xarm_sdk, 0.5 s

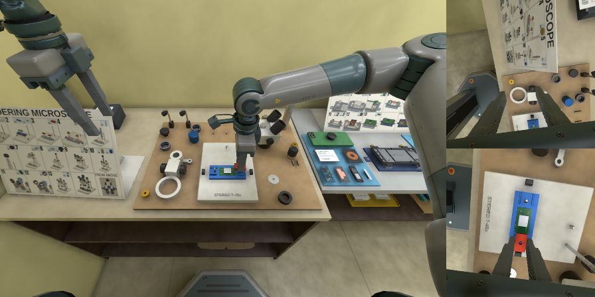R 492 -58 86, 0 0 -100, 100 0 0, 23. L 465 299 298, 0 -1 -100, 100 0 0, 63. Base. Head 0 48. Camera 134 1 566, 67 0 -74, 0 -100 0
right.set_servo_cartesian([492.3, -57.6, 86.0, -179.9, 0.0, 89.9])
right.set_gripper_position(156)
left.set_servo_cartesian([465.2, 298.7, 298.3, 179.8, 0.4, 89.9])
left.set_gripper_position(417)
base.move(0.0, 0.0, 0.0)
head.move(0.0, 47.8)

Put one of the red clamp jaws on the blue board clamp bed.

right.set_servo_cartesian([492.1, -58.1, 71.2, -179.9, 0.0, 89.9])
right.set_gripper_position(106)
left.set_servo_cartesian([465.2, 298.6, 298.3, 179.8, 0.3, 89.9])
base.move(0.1, -0.1, 0.0)
head.move(-0.1, 47.8)
